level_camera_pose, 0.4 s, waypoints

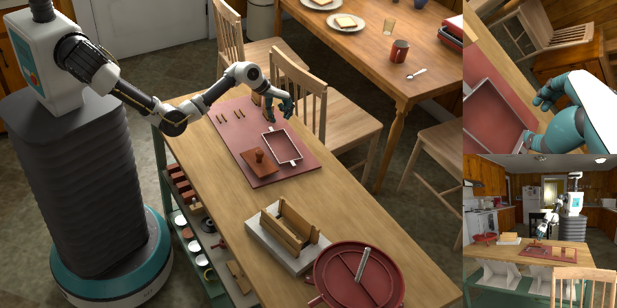R 183 1100 1335, 17 92 -36, 89 1 46, 37, tips 15 21 124, 23 73 125, 6 73 126, -10 40 66, -22 39 60. Base. Camera 1244, 0 69 72, 100 -1 0
R546775584517592464589501546037t500500500i500500500m500500500r500500500l500500500 B500500500

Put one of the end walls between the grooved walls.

R539781624516591462592500540037m500501500
